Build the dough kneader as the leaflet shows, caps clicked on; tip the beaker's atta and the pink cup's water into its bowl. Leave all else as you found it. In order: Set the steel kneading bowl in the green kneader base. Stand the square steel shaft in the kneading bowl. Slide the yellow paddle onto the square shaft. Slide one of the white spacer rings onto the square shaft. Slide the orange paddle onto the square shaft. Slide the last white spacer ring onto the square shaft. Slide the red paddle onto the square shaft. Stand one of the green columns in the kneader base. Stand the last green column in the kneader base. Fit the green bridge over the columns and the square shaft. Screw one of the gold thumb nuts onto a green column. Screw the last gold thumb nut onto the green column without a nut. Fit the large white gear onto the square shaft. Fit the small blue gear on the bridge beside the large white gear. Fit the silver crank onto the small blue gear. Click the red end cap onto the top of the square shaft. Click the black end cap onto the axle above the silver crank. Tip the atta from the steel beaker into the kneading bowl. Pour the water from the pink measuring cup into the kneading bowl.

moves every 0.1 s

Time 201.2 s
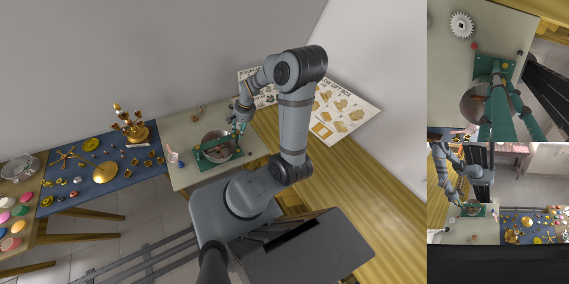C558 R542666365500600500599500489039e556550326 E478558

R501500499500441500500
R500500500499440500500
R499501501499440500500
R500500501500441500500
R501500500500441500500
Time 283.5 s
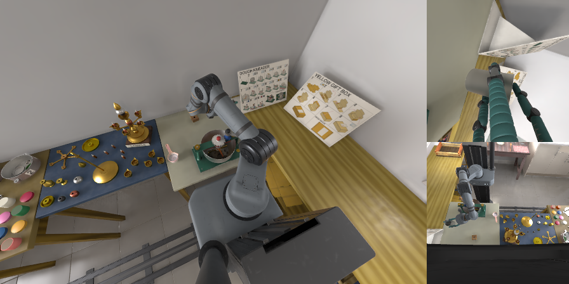C558 R539674422579542545476453585067e501593363 E478558

R509535536515499502500
R508532528512498502500
R506528520509499502500
R502522511505499501500
R500516504
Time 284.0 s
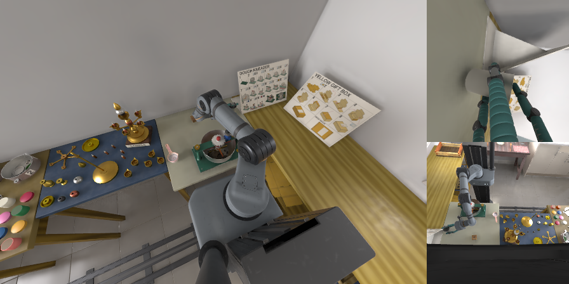C558 R543689435578534553478436574067e503615369 E478558

R500510500
R500504500
R500502500
hold
hold
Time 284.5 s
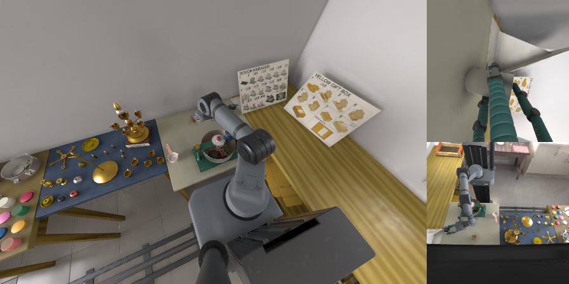C558 R543692436577534553477437574067e503617369 E478558

hold
R500500500500500500521
hold
hold
hold
hold
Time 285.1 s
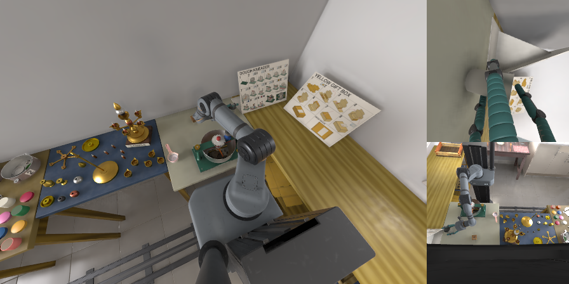C558 R543692436577534553477437574085e503617369 E478558

hold
R499499499
R497498498
R492494494e497497494
R485490490
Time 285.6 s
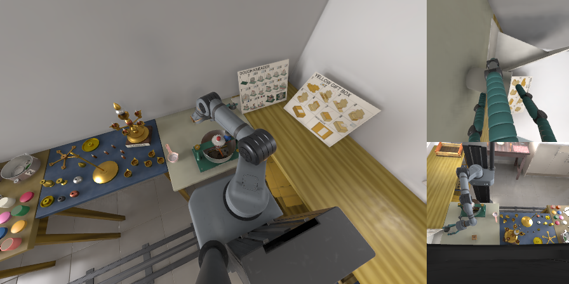C558 R541690434577534554477437574088e502616368 E478558

R479485485
R472482480499500500500
R467483475497500502490
R465486471495501504500
R463490467491501506500
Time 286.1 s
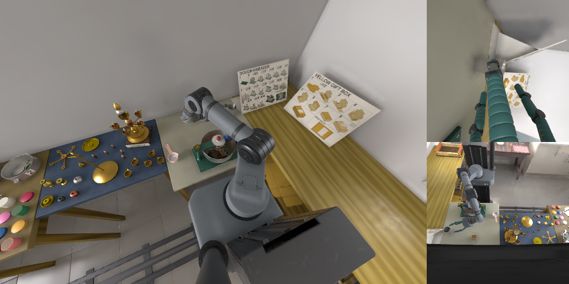C558 R524682421575541552479440577080e492604361 E478558

R459495463487500508500
R459499461485500509500
R458500460485500510500
R458500460484500510500
R457500460484499511500
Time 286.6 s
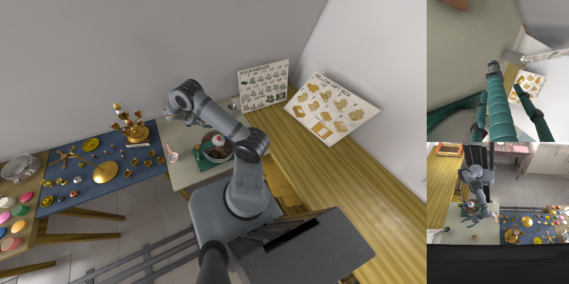C558 R501681400565565539487460591078e484588350 E478558

R457500459484499511500
R457499459484499511500e497481485
R457499459484499512500
R458499459484499512500
R457499459485498512500
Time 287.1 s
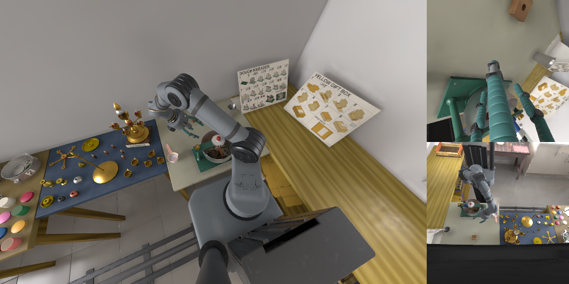C558 R478680377548585519489484598078e481578342 E478558

R456499460485498512500
R456499459485498512500
R457498460485498513500
R457498460485497513500
R457498461486498513500e497500495
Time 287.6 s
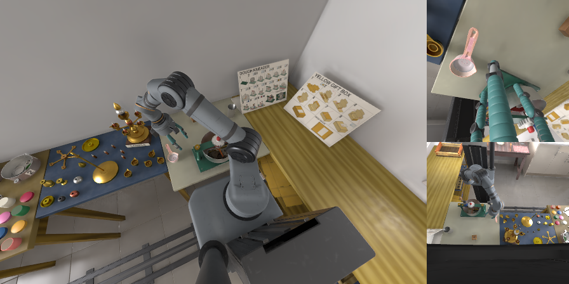C558 R457679357530596499486505599078e478574337 E478558

R462498465487498512500e498503497
R469498472489498510500
R478499481492499507500
R487500489496500504500
R494500496498500503500
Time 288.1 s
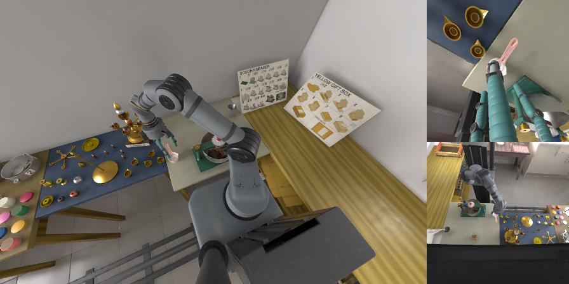C558 R443678344516597484481519596078e476574335 E478558

hold
R500500500
hold
hold
R501504500
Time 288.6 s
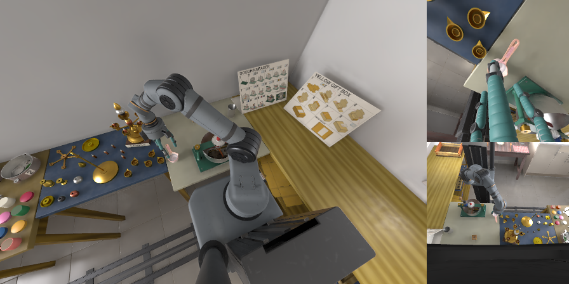C558 R442678344514598484481519596078e477574335 E478558

R502509500
R503517498
R504525497
R504529496
R504529497
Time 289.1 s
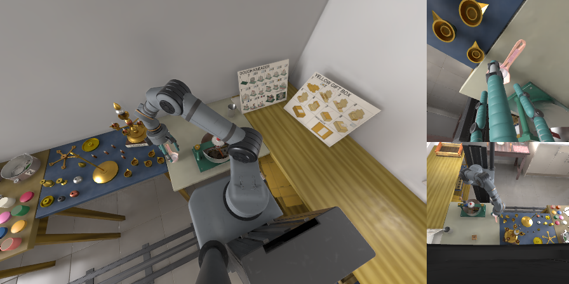C558 R444690342515598483481519596078e475580336 E478558

R503525497
R502519498
R501512498
R501506499
hold
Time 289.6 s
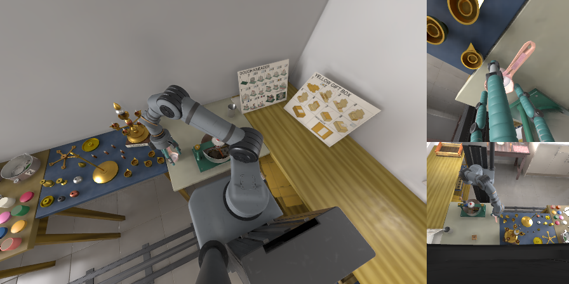C558 R445698341514598484481519596078e473585336 E478558

hold
R500500500500500500478
hold
hold
hold
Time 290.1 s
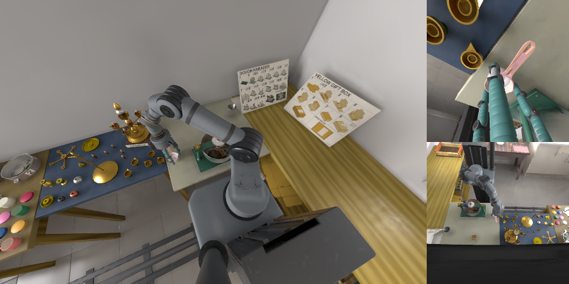C558 R445698341514598484481519596067e473585336 E478558

hold
hold
hold
R500497500500500500496
R500494500
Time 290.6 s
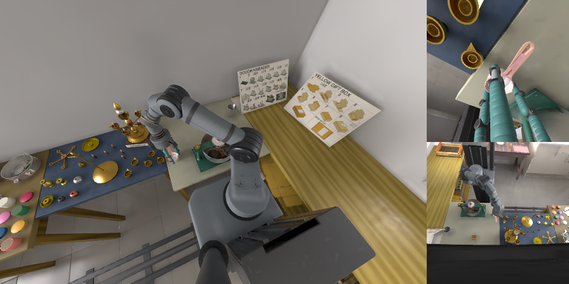C558 R445697341514598484481519596059e473585336 E478558

R503487502
R509480504500501499500
R517473507
R523469510500501499500
R528467512500502499500
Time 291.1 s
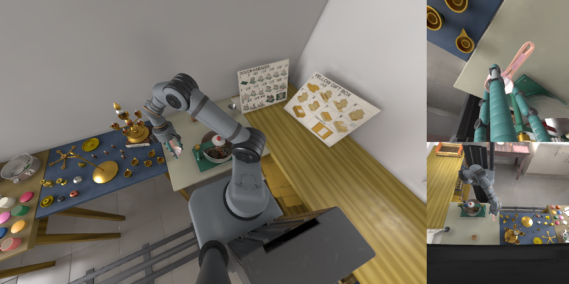C558 R453684345514598484483519597059e481575337 E478558

R530466513500502498500
R532466514
R532466514501502498500
R533467515501502498500
R534469515500502497500e530483500
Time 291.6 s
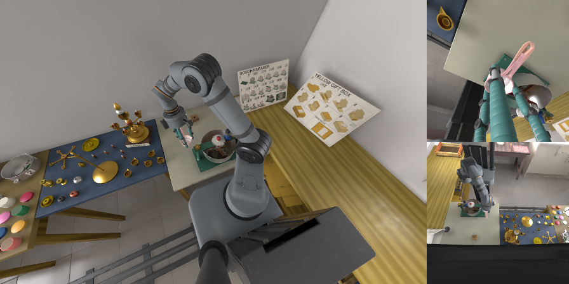C558 R469667352516598485486518597059e498561337 E478558

R536474517500502497500e530487501
R539479518501502498500
R542484519501502498500
R543487519500502498500
R543490520500502498500
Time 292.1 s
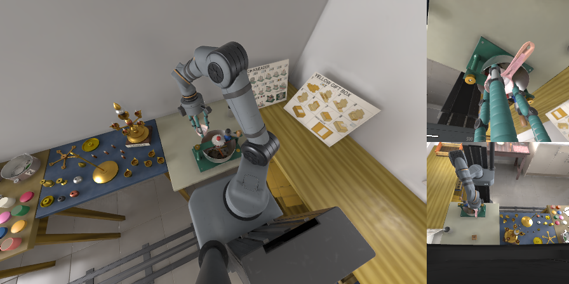C558 R493655363518597485491517598059e515554338 E478558

R542493519501502498500
R538500517501502497500
R533508515501502498500
R522515511
R512517506501501499500
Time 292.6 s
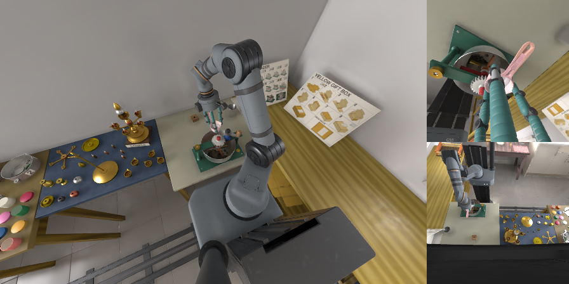C558 R510659370520597485494516598059e524554341 E478558

R505514502
R500509501
hold
hold
hold
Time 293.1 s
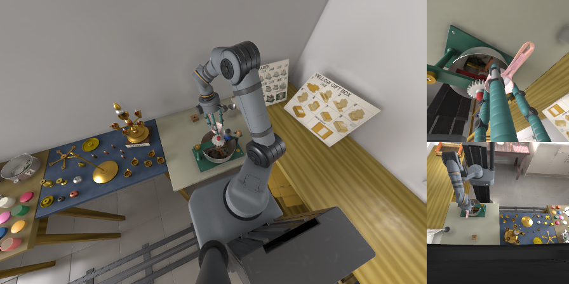C558 R510662371521597486495516599059e524556343 E478558

hold
hold
R501500500500500498500
R501500500501500495500
R500500499502499490500
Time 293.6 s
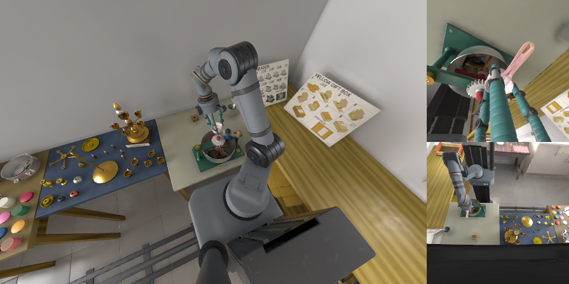C558 R511662371525596487496515599059e522556343 E478558

R500500499504499486500
R499500500506500484500
R499500500507500483500
R499500499508500483500
R498500499508499483500
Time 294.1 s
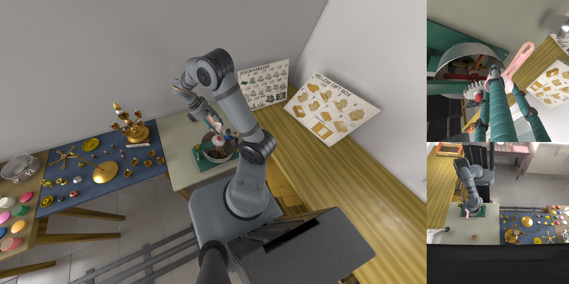C558 R511662370553585497499504600059e507560343 E478558

R498499499507499484500e469517498
R498498499507500484500
R498498499508500484500
R497498499508500485500
R497498499507500485500
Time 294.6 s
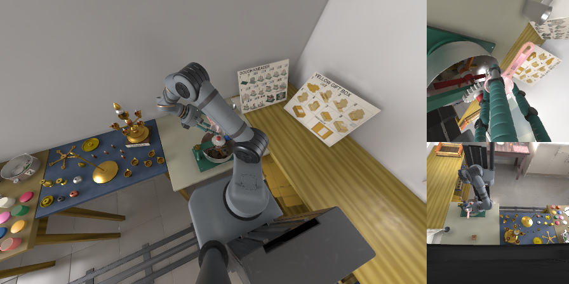C558 R509661370576565508498491600059e489570342 E478558

R497498499507500484500
R497498498507500484500
R496498498508500484500
R496498498508500483500
R496499498508499482500
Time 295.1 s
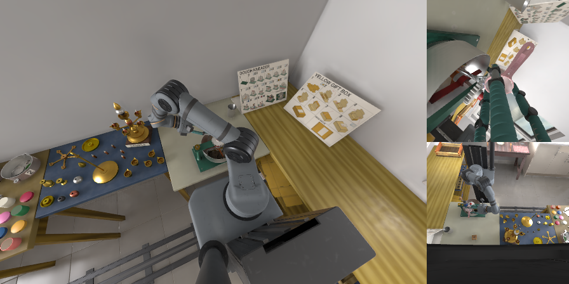C558 R507660369592536515493478597059e472583341 E478558

R495499498508499482500
R495499498508500483500
R496499498507500485500
R497499499506500486500
R497499499505500490500
